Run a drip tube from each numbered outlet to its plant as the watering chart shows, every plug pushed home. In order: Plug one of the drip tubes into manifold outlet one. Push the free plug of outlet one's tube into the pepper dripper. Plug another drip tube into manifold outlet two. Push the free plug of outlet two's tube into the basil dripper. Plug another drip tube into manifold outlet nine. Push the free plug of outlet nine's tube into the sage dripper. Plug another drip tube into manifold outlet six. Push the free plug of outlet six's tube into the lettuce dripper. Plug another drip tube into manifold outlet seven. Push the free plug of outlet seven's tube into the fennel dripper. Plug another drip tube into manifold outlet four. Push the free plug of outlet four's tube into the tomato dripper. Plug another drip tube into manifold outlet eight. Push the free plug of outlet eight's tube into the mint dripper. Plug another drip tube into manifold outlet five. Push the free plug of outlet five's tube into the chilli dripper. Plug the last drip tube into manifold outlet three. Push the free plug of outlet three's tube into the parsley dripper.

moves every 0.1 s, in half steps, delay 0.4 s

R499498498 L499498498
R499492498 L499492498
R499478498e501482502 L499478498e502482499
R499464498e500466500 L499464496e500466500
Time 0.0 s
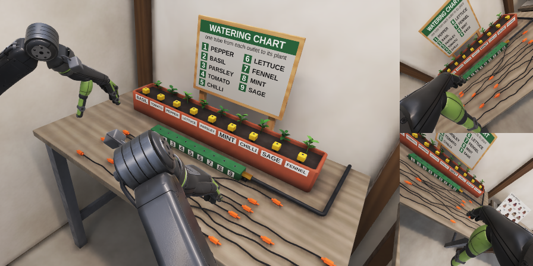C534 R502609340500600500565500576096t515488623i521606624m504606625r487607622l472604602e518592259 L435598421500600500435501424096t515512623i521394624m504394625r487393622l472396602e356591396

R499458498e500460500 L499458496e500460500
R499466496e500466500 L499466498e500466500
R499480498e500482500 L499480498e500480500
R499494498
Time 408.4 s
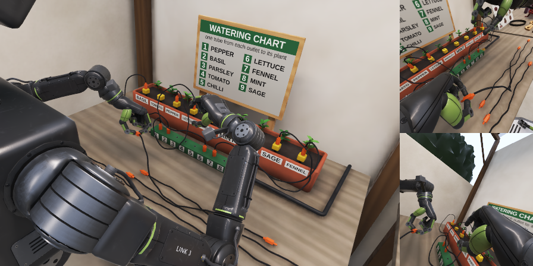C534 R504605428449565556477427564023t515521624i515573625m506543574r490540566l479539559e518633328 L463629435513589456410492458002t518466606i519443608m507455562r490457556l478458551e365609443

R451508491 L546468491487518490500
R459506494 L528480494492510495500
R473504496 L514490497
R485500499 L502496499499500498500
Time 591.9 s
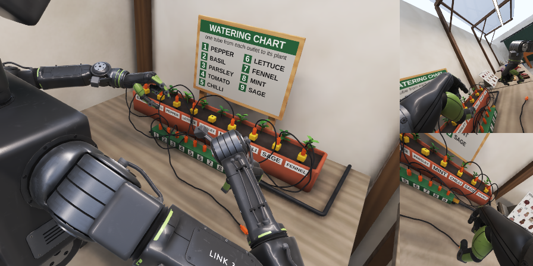C534 R539637380496600501575502567026t516519606i516576608m506543574r490540566l479539560e541603289 L477603447571564472433574500023t515480624i515427625m507457574r490460566l479461560e355598448

R502560493
R499542498
R497522499
R497506499
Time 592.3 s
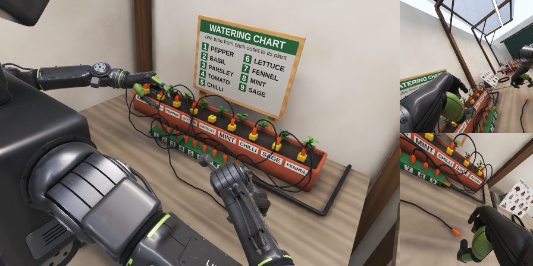C534 R543651369500600499580501560026t516519606i516576608m506543574r490540566l479539560e538598279 L477603447571564472433574500023t515480624i515427625m507457574r490460566l479461560e355598448

hold
hold
hold
hold
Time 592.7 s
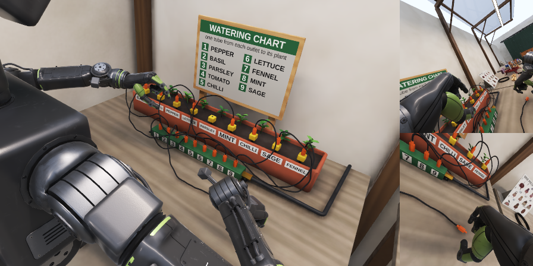C534 R543657369500600499580501560026t516519606i516576608m506543574r490540566l479539560e537601279 L477603447571564472433574500023t515480624i515427625m507457574r490460566l479461560e355598448

R498498501 L496498500
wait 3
Le504508499
L499498498e508526493
Le510540487
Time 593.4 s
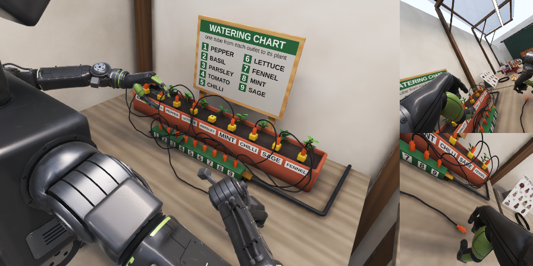C534 R543657369500600498580501560026t516519606i516576608m506543574r490540566l479539560e537601279 L477603447571564472433574500023t515480624i515427625m507457574r490460566l479461560e355598448

L497498499500500500500e513546484
Le517550483
Le520552479
L499498498e525554477
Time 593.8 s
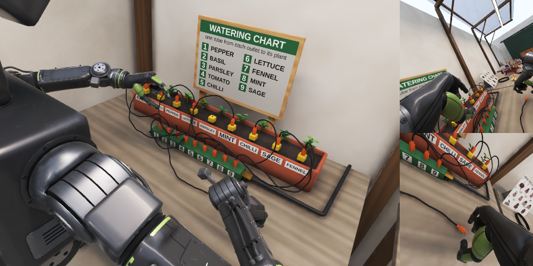C534 R543657369500600499580501560026t516519606i516576608m506543574r490540566l479539560e537601279 L477603447571564472433574500023t515480624i515427625m507457574r490460566l479461560e356603446

Le531556475
Le538558470
Le543558466
Le550556463
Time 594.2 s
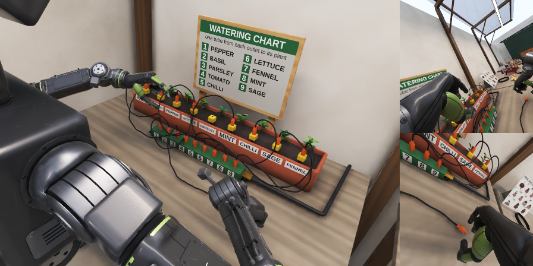C534 R543657369500600499580501560026t516519606i516576608m506543574r490540566l479539560e537601279 L477603447571564472433574500023t515480624i515427625m507457574r490460566l479461560e360614442

L499498498e556554463
Le542534475
hold
hold
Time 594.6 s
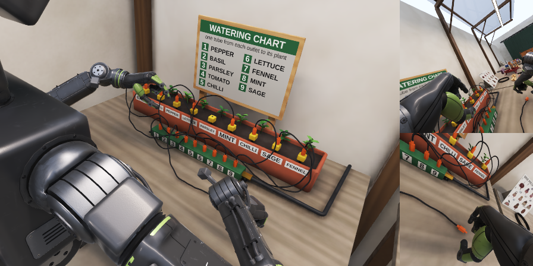C534 R543657369500600498580501560026t516519606i516576608m506543574r490540566l479539560e537601279 L477603447571564472433574500023t515480624i515427625m507457574r490460566l479461560e369627434

R498498501i500499500
R504508500t501504500i501495500
R513518501499502498500
R520528501i501495500
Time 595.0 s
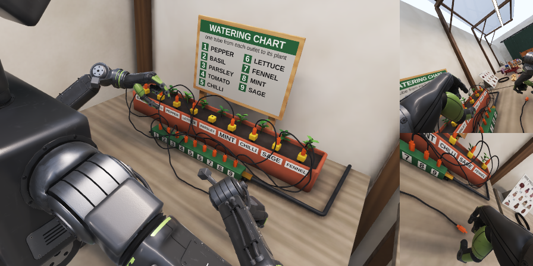C534 R543657369500600499580501560026t516519606i516576608m506543574r490540566l479539560e537601279 L477603447571565472433574500023t515480624i515427625m507457574r490460566l479461560e374632431

R520532503502502499500t500502500i500495500
R513530501502504499500i500495500
R506526500500504500500t499496500i500495500
R502520499i501495500
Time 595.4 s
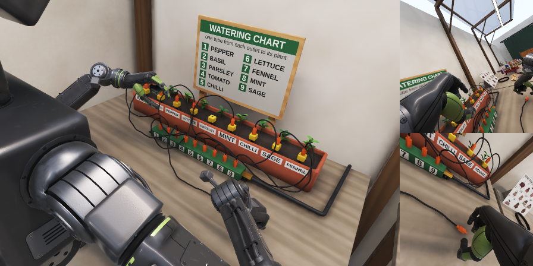C534 R546661369501600498581501559020t517522606i517571608m506543574r490540566l479539560e537603279 L477603447571565472433574500023t515480624i515427625m507457574r490460566l479461560e374631431

R500514500i501495500
R498506501502502499500t500499500i501495500
Rt500499500i500495500
Ri500495500
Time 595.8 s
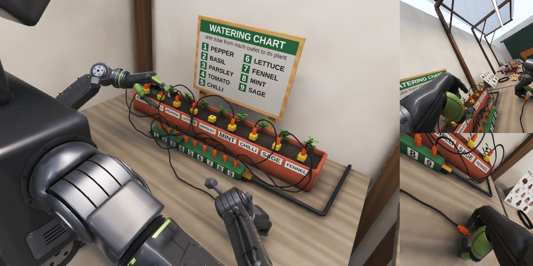C534 R548668369500600498582501558019t516520606i517565608m506543574r490540566l479539560e535606280 L477603447571565472433574500023t515480624i515427625m507457574r490460566l479461560e374631431

Ri500495500
Ri500495500
Ri500495500
Ri500495500
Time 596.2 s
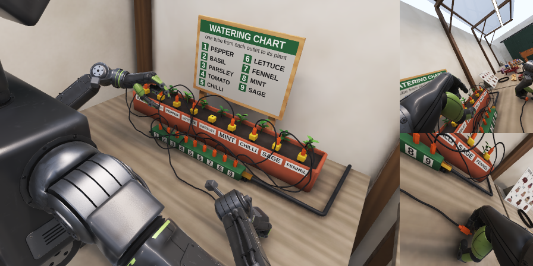C534 R548668370500600499582500557018t516519606i518559608m506543574r490540566l479539560e535607280 L477603447571565472433574500023t515480624i515427625m507457574r490460566l479461560e374631431

Ri500496500
Rt500503500i500498499
Rt501507499i501496497m500500497r500500497l500500497
Rt501509498i501494496
